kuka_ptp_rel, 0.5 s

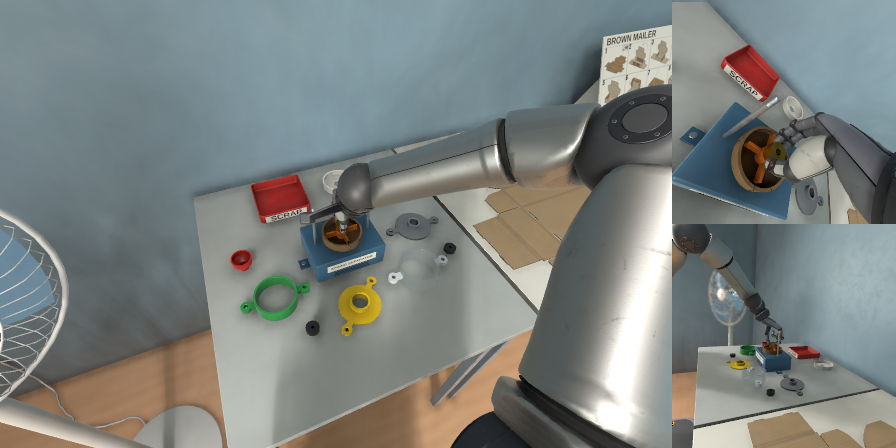R joints 142 41 21 114 -108 -41 87, 525 -210 102, -1 0 -100, 97 -25 -1, 19, tips 13 24 104, 20 56 105, 5 55 105, -8 35 47. Torso joints 629. Base. Head -22 48. Camera 124 -32 581, 62 -26 -74, -38 -92 0

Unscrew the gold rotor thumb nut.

PTP_REL {A1 -8.05, A2 14.74, A3 11.28, A4 -8.85, A5 35.61, A6 4.03, A7 -76.65}
GRIP(4.3)
SET_thumb({thumb_x -0.3, thumb_y -3.7, thumb_z 0.7})
SET_index({index_x 0.1, index_y 0.2, index_z -0.1})
SET_middle({middle_x -0.8, middle_y -0.1, middle_z -0.9})
SET_ring({ring_x 0.0, ring_y 0.9, ring_z -1.0})
